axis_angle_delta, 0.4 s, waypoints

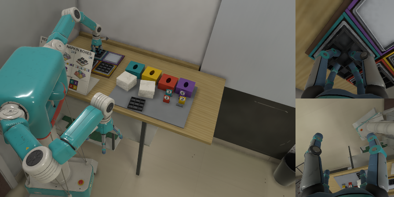R 417 -260 1136, 0 0 -100, -15 99 0, 126, tips 0 -73 124, 73 0 123, 0 73 123, -72 0 123. L 169 785 853, 0 0 -100, 96 -28 0, 31, tips 0 21 124, 23 0 123, 0 -23 124, -22 0 123. Base. Camera 554 -893 2023, 3 71 -70, 99 5 9

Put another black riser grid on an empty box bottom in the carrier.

right position: 0.0 0.0 0.0; rotation: 0.98 -0.15 -0.10 0.3; gripper: 12.6; thumb: 0.0 0.1 0.0; index: 0.0 0.0 0.0; middle: 0.0 -0.1 0.0; ring: 0.0 0.0 0.0
left position: 0.1 0.0 -0.3; rotation: 0.81 -0.53 0.26 0.1; gripper: 3.6; thumb: 0.0 0.3 0.0; index: 0.3 0.0 0.0; middle: 0.0 -0.3 0.0; ring: -0.3 0.0 0.0
base: 0.0 0.0 -0.1
